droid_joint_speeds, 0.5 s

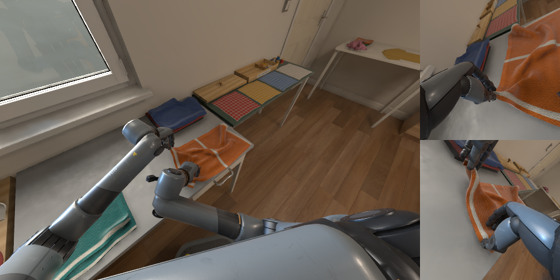R joints 8 3 -60 104 -30 -105 85, 412 22 781, -1 0 -100, 86 -51 0, 32, tips 17 22 124, 26 71 125, 6 71 124, -15 72 121. L joints 24 34 -38 112 28 -72 26, 565 86 841, 0 0 -100, -89 45 0, 0, tips 15 -38 125, 24 -55 126, 6 -55 125, -13 -48 121. Torso joints 621. Base. Head -12 50. Camera 125 -16 1372, 63 -13 -77, -21 -98 0

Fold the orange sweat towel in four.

[0.00, -0.01, 0.01, -0.03, 0.01, 0.01, 0.02, 0.66, 0.000, 0.000, 0.000, 0.000, 0.000, 0.000, 0.000, 0.000, 0.000, 0.000, 0.000, 0.000, 0.00, 0.00, 0.00, 0.00, 0.00, 0.00, 0.00, 1.00, 0.000, 0.000, 0.000, 0.000, 0.000, 0.000, 0.000, 0.000, 0.000, 0.000, 0.000, 0.000, 0.000, 0.000, 0.000, 0.000, 0.00, 0.00]
